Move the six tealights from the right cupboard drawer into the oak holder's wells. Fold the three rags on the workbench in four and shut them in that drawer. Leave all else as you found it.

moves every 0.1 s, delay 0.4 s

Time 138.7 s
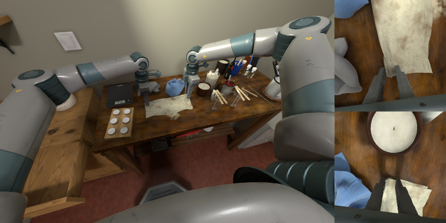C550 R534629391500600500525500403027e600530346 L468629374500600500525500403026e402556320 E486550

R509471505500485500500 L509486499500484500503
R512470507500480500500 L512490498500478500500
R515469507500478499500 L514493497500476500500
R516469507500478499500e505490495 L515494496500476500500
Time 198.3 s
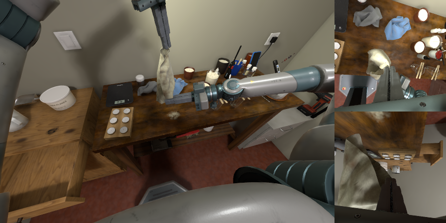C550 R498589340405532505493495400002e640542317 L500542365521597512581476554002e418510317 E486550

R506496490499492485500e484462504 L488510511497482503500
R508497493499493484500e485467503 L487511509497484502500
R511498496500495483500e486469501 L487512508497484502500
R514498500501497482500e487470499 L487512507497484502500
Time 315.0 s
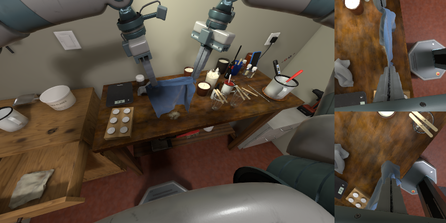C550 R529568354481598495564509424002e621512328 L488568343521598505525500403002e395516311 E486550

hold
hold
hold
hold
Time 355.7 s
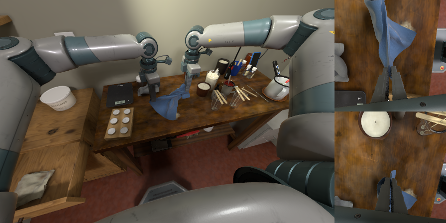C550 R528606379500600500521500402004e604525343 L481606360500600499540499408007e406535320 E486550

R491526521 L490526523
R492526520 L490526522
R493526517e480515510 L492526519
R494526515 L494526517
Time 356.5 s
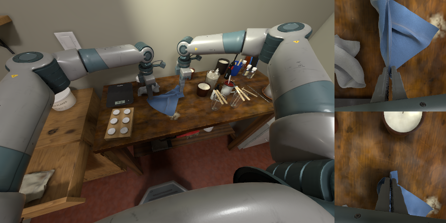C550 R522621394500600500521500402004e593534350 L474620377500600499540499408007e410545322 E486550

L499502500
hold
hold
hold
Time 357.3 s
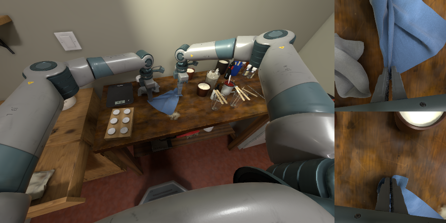C550 R521629399500600500521500402004e589539352 L473630382500600500540500408007e412551323 E486550

R499499498500500500500
R500493499
R503482500
R506472501
R508468499
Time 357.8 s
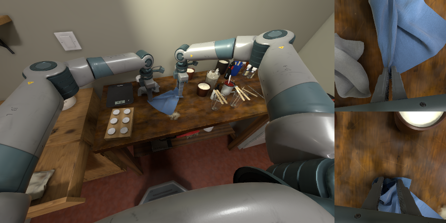C550 R521630399500600500521500402035e588539352 L473630382500600500540500408007e412551323 E486550

R509468497500498500500 L499499498
R511469494500496500500
R513471491500493500500
R514472488500492500500
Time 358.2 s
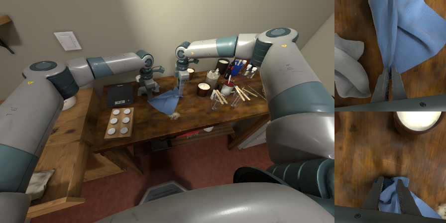C550 R522625399500600500521500402035e590537351 L473630382500600500540500408007e412551323 E486550

R512477489500493500500e512488493
R507485492
hold
hold
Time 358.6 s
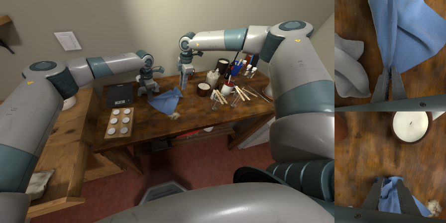C550 R525615398500600500525500403035e594532349 L473630382500600500540500408007e412551323 E486550

hold
hold
hold
R496506497505504500489
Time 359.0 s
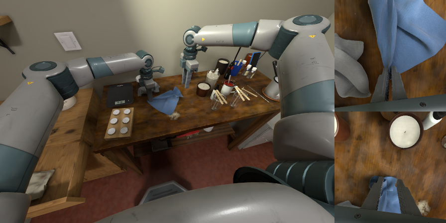C550 R528610395500600501531501405035e598529347 L472630382500600500540500408007e412551323 E486550

R493513495510507501479
R490519493514510503500
R490520492515511504493
R490520493516511504500
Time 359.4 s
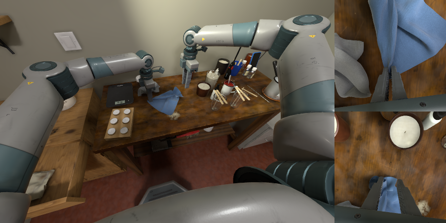C550 R529610395500600500531500405035e598529347 L472630382500600500540500408007e412551323 E486550

R491521494515510503500
R492521495511507502500
R494522495
R497522496
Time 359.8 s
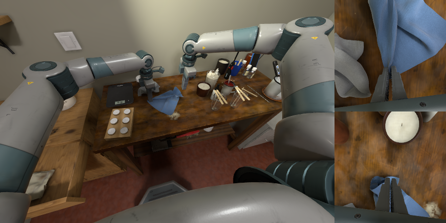C550 R526615394498599514521514403004e601530346 L473630382500600500540500408007e412551323 E486550

R499521498
R500518498e497510503
R500514498500499501500e498508502
R504508495500495501500e505504498
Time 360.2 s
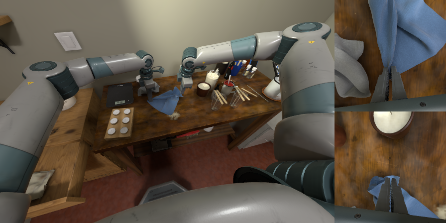C550 R524623393498596527511528405004e602533346 L472630382500600500540500408007e412551323 E486550

R509503492500489500500
R514502489500485500500
R517502487500483499500
R518502487499483499500
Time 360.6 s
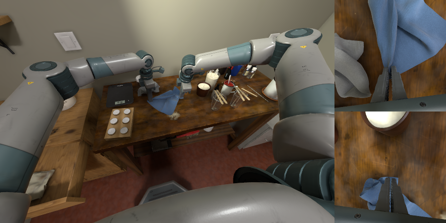C550 R524630392497596528511528405004e601537347 L472630382500600500540500408007e412551323 E486550

R517502487499483499500
R516502487499483500500
R516502486500483500500
R517502486500483500500
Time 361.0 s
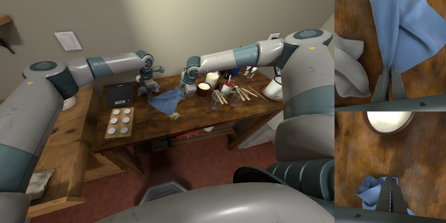C550 R527630390493596528525528407003e608537344 L473630382500600500540500408007e412551324 E486550

R516502487500484499500
R512502490499488499500
hold
hold
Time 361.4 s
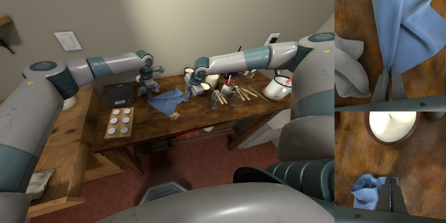C550 R532630386487596525542528414003e616538339 L473630382500600500540500408007e412551323 E486550

hold
hold
hold
R499502501498500498511 L500499499500500500520
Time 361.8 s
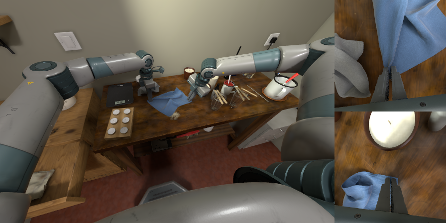C550 R536630383484596523555528421003e621538335 L472629382500600500540500408007e412551324 E486550

R498502503496501497522 L499498499
R497502504494502496500e481495513 L498492502
R497504504494502495500e479496514 L496485504
R497504504492502494500e475496516 L496479505
R498505502489503492500e470495518 L497476502
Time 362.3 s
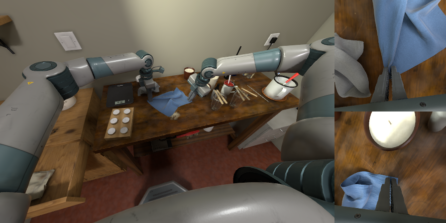C550 R536629384484596523555528421011e621538335 L472629382500600500540500408007e412551324 E486550

R499506501487503491500e467497519 L500473496500497500500
R499505500487503491493 L503470489500493500500
R499504500491502494500 L506470483500491500500e497479498
R499502499495501497490 L508472479500490500500e495480497
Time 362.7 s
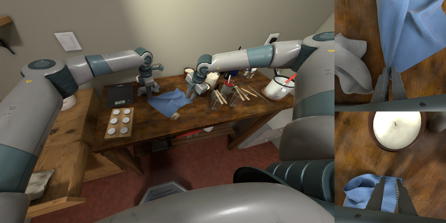C550 R535630385489598516555519419025e615536339 L472626384500600500540500408017e412549324 E486550

R500501499499501499494 L511478476500489500500
R500500498500500500492 L513485474500488500500
R500500499500500500493 L514493473500487500500
L514497475500488500500
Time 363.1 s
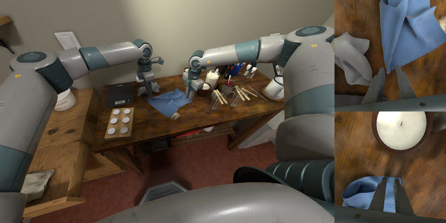C550 R535631386500600501553501415019e606535345 L473617381500600500545500411027e411543323 E486550

R499500499500500500495 L510499482499492500500
L505499490499496500500
hold
hold
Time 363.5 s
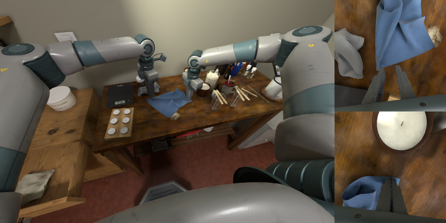C550 R535631385500600500553500415002e605535345 L477611373499600500557501418027e409538322 E486550

hold
R499500499499500503500 L509501491501496497500
R500499499498500507500 L519503484501493495500
R500498499498500510500 L527505478501490494500
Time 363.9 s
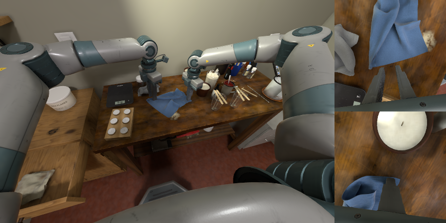C550 R535631385500600500553500415000e605535345 L479611369499600500563500422027e409538322 E486550

R500497498497500512500 L530505476501490494500e504506502
R500497498497500512500 L531505476501490494500e505505502
R500496498497500512500 L530505476501490493500e505504502
R499496499497500512500 L529505476500489493500e504508502
R499495499498500511500 L528505477500490493500e504509502
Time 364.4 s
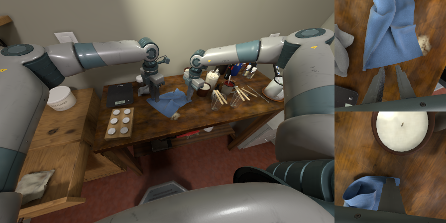C550 R535631386494600498552502415000e608536344 L485612365503600501568498426027e409539322 E486550

R499496499498500508500 L520503483500493495500
hold
hold
hold
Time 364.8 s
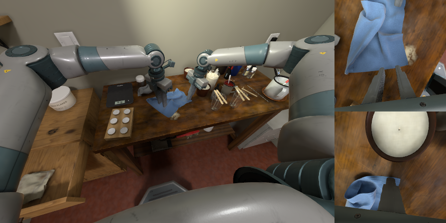C550 R535630385480598495552506415000e614540340 L495614358510599503576494435027e410540322 E486550

R499499499
hold
R499499499501500497512 L500504499500500501503
R498498499503499492500 L500511499499499504500
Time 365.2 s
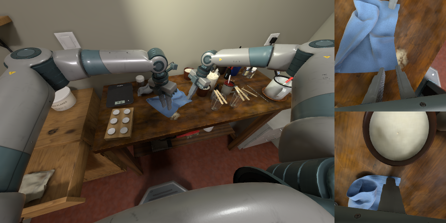C550 R535629385473596493551508415000e617542338 L500615354514599504579491440027e410541323 E486550

R497497499504499488515 L501519499498499507500
R496496499504499486500 L501523499498499508503
R496495500504499485512 L501524499498500508505
R496495499504498484500 L501524499498500508500
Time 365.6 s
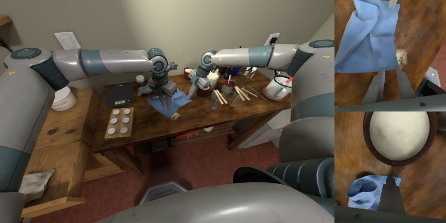C550 R535629386474596493551508415009e617541339 L500615354514599503579491440030e411542323 E486550

R496497499504498487500 L500522499499500507500
R498503498 L500518499
R500508499501500496500 L499513499
R500510499 L500511499
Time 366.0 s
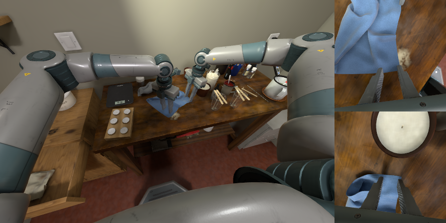C550 R534629386488599497553504415036e610537342 L501622354506600501580496441035e417544325 E486550

R500508499 L500509499
R499505499
hold
hold
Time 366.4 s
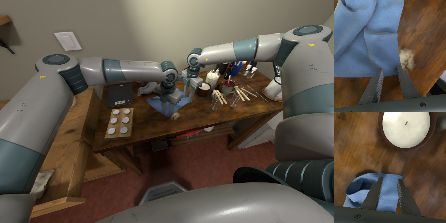C550 R534629385500600500555500416036e604535345 L501629354500600500581500441035e422547326 E486550

R499502499500500500494 L499503499500500500495
hold
hold
hold
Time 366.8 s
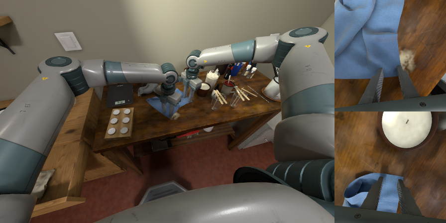C550 R534631386501600500555500416036e603536346 L501631354500600500581500441035e422549326 E486550

R500502498500500501496 L499503499500500500496
hold
hold
hold
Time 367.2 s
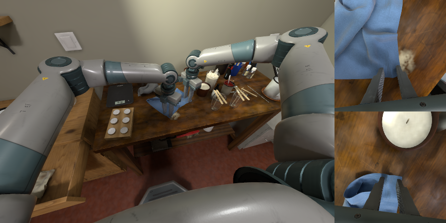C550 R534631386501600500555500416031e603536346 L501631354500600500581500441031e422549326 E486550

R499502498500500500495 L499503499500500500495
hold
R499502499500500500496 L499502499500500500495
hold
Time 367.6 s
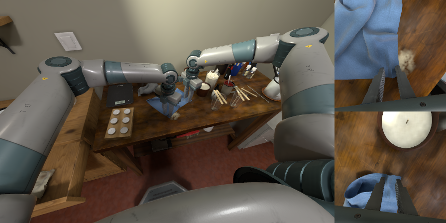C550 R534631386500600501555500416027e604536346 L501631354500600500581500441027e422549326 E486550

R500502499499500500495 L498502499500500500496
hold
hold
hold
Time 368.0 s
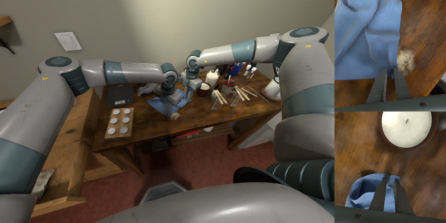C550 R534631386500600501555500416018e604536346 L501631354500600500581500441017e422549326 E486550

R500501499500500500493 L499502499500500501493
R500501499500500500493 L499502499500500501493
L499502499500500501495
hold
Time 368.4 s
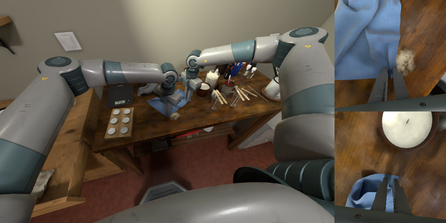C550 R534631386500600500555500416013e604536346 L501631354500600500581500441014e422549326 E486550

hold
hold
hold
hold
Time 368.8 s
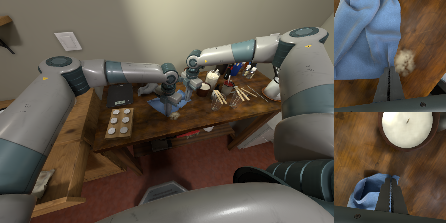C550 R534631386500600500555500416004e604536346 L501631354499600500581500441002e423548326 E486550

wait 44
R501492494500502501500e503495498 L495493497501504498500e492494498
R502483490499504502500e509491494 L492483495501509497500
R503474487499505504495e513487491 L489474494502513496500
R503469486499505504500e517490489 L489469492502515495500
R503468485499505505500e516490489 L489468492502515496500
R503467484499506504500 L489468493501515496500
R502466481498507503500 L489466494501516497500
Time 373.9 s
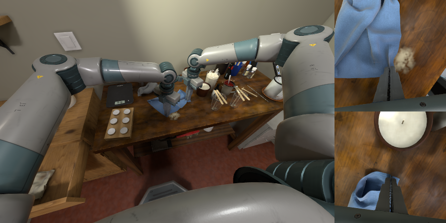C550 R534628384499600499552500415003e605534344 L500628353501600501577499436002e420547325 E486550

R502463478498508502500 L488464495501517498500
R501461475498509502500 L488461495502518498500
R502459473498509502500 L488460495502518499500
R502459472498510502500 L489458495502518499500
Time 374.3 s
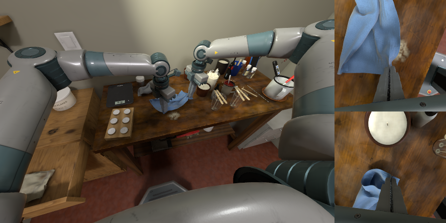C550 R536618380493600499547502412002e611530340 L496618351506600502565498424002e412541323 E486550

R502459472498510501500e511482486 L489459495502518499500
R501459472498510501500e510481486 L489459494502518499500
R501458472499509501500e509481486 L489459492502517499500
R500458472499506501500e508483487 L491458487501512499500
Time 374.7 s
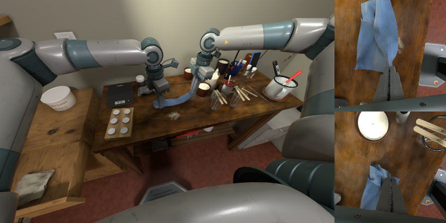C550 R536605372491600498538502407002e617525336 L492605350509600503547498412002e406535321 E486550

R500458472 L494458481
R499458472 L495458477e494473490
R498458472 L496458474500501500500
R498457472 L496457472
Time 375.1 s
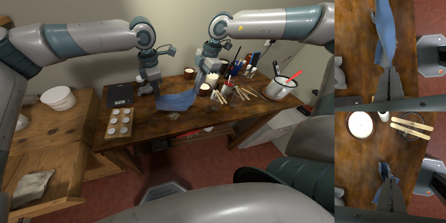C550 R537591363489599498527501404002e622519330 L489591348511599503529500404002e402529318 E486550

R498460473 L497460473
R498471481 L498471480
hold
R499495496 L499495496
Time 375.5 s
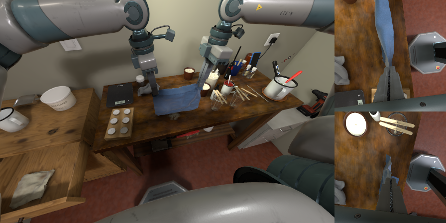C550 R537577354488599498525501403002e624514326 L487577341511599503525500403002e399520315 E486550

hold
hold
hold
hold
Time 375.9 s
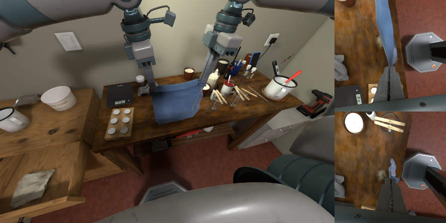C550 R537568349488599497526500403002e625509324 L487568336511599503525500403002e398513312 E486550

hold
L499499498
R499499499
hold
